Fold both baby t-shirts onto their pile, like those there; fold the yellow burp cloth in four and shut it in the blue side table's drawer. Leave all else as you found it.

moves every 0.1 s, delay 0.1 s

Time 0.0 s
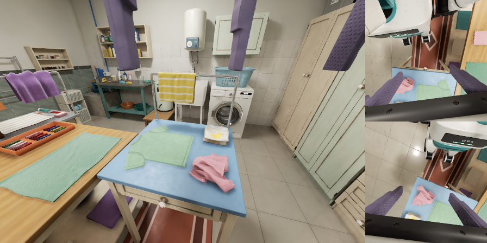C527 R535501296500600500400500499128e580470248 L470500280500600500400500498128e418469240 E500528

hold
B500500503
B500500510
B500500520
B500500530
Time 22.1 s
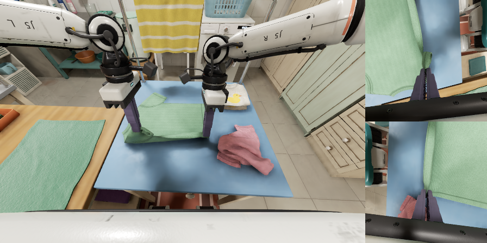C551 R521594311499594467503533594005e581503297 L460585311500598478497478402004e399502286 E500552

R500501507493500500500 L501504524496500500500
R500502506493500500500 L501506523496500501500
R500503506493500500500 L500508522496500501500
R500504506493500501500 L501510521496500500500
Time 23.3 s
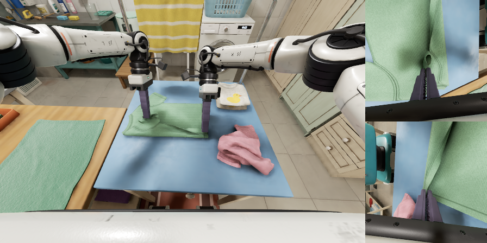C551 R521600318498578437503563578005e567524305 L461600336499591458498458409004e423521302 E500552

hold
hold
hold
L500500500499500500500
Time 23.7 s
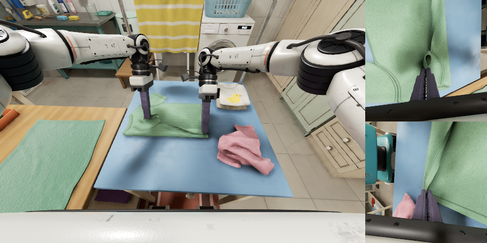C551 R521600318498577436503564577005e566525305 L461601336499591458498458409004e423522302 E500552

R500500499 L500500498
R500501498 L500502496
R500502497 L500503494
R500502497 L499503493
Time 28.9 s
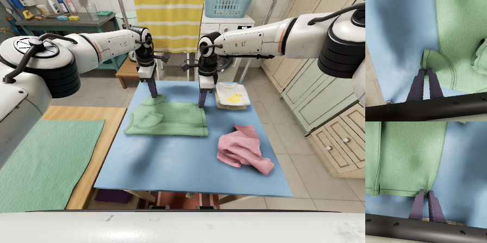C551 R522604359500600501503499600013e567515304 L462604377500600503498503400013e437528305 E500552

R500504498499500500494 L500504498500500500494
hold
hold
hold
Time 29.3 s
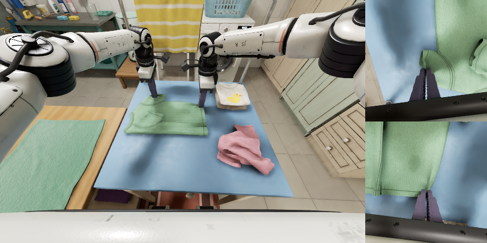C551 R522604359500600500504500600004e568515303 L462604377500600504497504400005e435527305 E500552

hold
R500499498503500499500 L499494496502500500500e488484499
R500494497507500499500 L499485493504500500500
R500491497508500500495 L499478490505500500500
R500489497508500500500 L500478488505500499500
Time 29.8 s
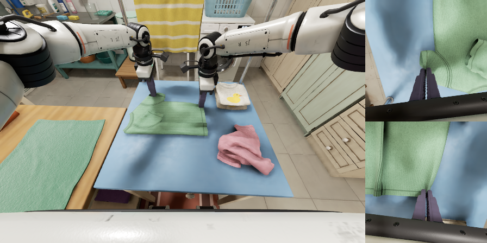C551 R522602358501600507503493600004e570512302 L462600374500600508497508400005e430521303 E500552

R500489497508500500500 L500480486505500499500
R500490496508500500500 L499481484506500500500
R501492495507500500500 L499482482506500500500
R500492495507500500500e509490494 L500484481505500500500
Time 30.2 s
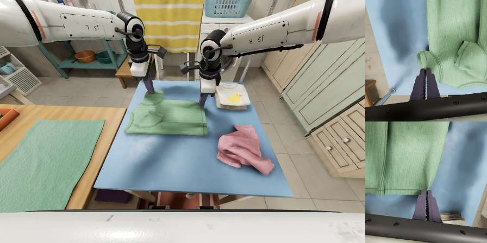C551 R522598356501598519503481598003e574504299 L462591368500598518497518402005e419509298 E500552

R500493495507500499500e509492494 L500487480504500500500
R500494495508500499500e508492494 L499489478505500500500
R500495495508500500500e508493495 L499492477505500499500
R499496494508500500500e507494495 L499494477505500499500
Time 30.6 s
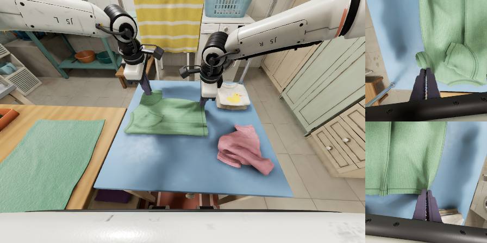C551 R522595354502595531503469595003e577500296 L461585358500597526497526403005e410501291 E500552

R500498494508500500500e505495496 L499497477505500500500
R500499494507500499500e505497497 L500499476505500500500
R500500494507500499500e504499499 L500502476505500500500e486498490
R500502494508500500500e504500499 L499505478505500500500e484505493
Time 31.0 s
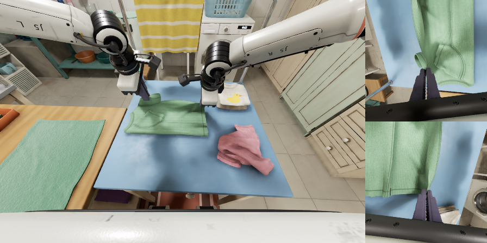C551 R522594351502591542503458591003e580498295 L461584348501594534498534406005e403495285 E500552

R500503495508500500500e503502500 L499508480505500500500
R500504496508500499500e502505502 L499510481505500500500
R500505496508500499500e502507503 L499512482505500500500e490508497
R500506496508500500500e502509504 L499514483504500500500e489515501
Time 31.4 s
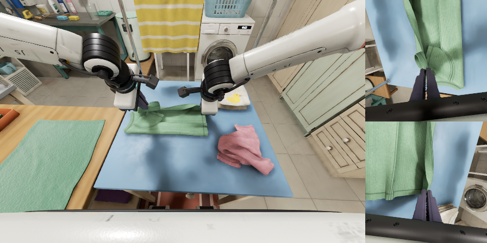C551 R522596349502585553502447585003e581499295 L461588339501591542497542409005e398496282 E500552

R500508496508500500500e501511505 L499516486505500500500
R500508497508500500500e499513506 L500517488505500500500
R500509498508500499500 L500519489505500500500
R500508498507500500500 L500519492505500500500e497518507
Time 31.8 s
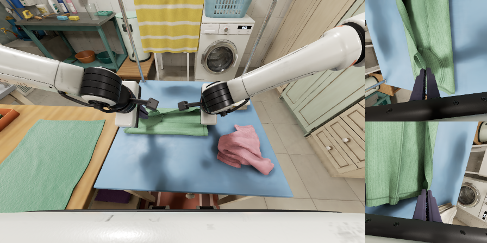C551 R522599347502578563503437578003e582504297 L461595333501587549498549413005e395502283 E500552

R499505498504499500500 L500512496503500499500
hold
hold
hold
hold
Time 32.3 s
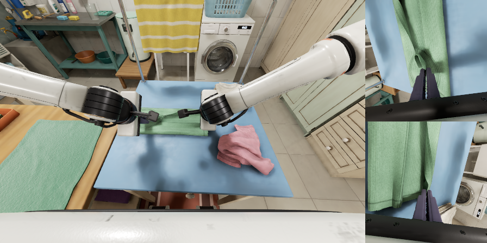C551 R522601347502574567502433574003e581506298 L461599331502585553498553415005e394507284 E500552

hold
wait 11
R500501496502500500500 L500501499501500500500
R500501493504500500500 L500502499502500500500
R500500491504501500500 L500502499503500500500
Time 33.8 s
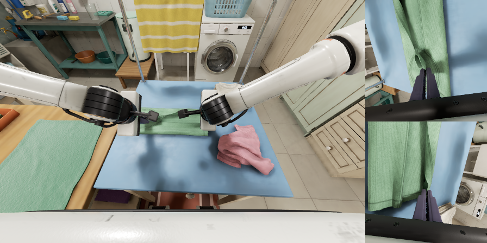C551 R522601346502574567502433574003e580506298 L461599331502585553498553415005e394507284 E500552

R499500491503500500510 L500501498502500500507
R499500494502500500507 L500500498501500500500
R500500496500500500517 L500500498501500500519
R500499497 L499500498
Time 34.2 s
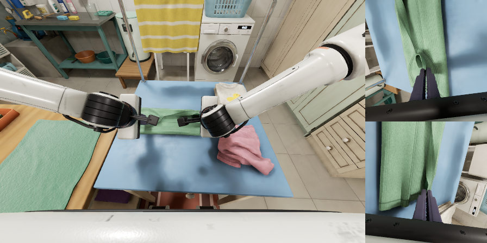C551 R521601343502570571502429570003e579508299 L461599330502583556498556417012e394508285 E500552

R500498497500500500517 L499499498499500500504
R500497494498500500500 L499495496498500501500
R500497490495500500504 L499491494496500501503
R500495488495500500500 L499490493495500500500
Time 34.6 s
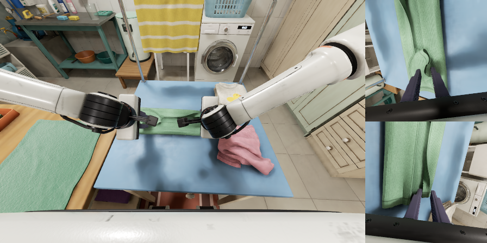C551 R521600341502572570502430572024e580507298 L461599329501584555498555416028e394507284 E500552

R499495488495500500504 L499490494496500500503
R499495489495500500500e502489495 L499490494496500500500
R500495490495500500500 L499491494495499500500
R498493491495497497500 L497493499496494498500
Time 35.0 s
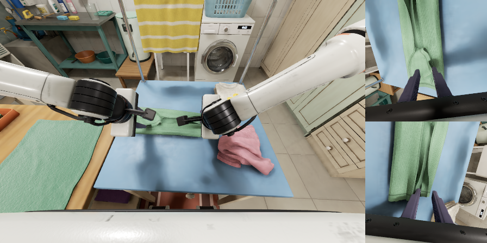C551 R521598336502577564502436577031e581503296 L460594326501587549498549413034e392504281 E500552

R497491492496493495500 L496496505496489497500
R496491492496491494500 L495497508496486497500e505496503
R497491492496491493500 L496497507496486497500e506496503
R496491492496491493500 L496497507497486497500e503497502
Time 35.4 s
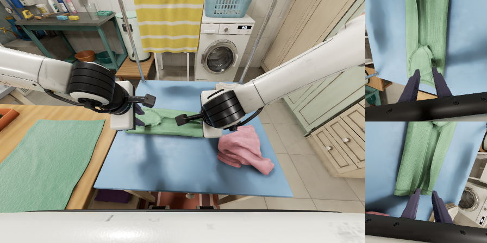C551 R520594332502581559491441581031e581498294 L458592327498590543513543411034e393502281 E500552

R495491492496490494500 L495497507497486497500
R496491492497490494500 L495497507496486497500
R497492492497491494500 L496497507496486496500
R495494494496489494500 L496497508497486496500
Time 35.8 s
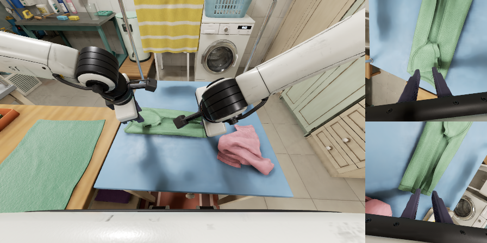C551 R518590328501584555473448581031e581493292 L456590331494593537534537413034e394502282 E500552

R494496496496487494500 L495497508497486497500
R494497497497486494500 L495497507496486497500
R494497497497486494500 L496497507496486497500
R495497497496486494500 L496497507497486497500
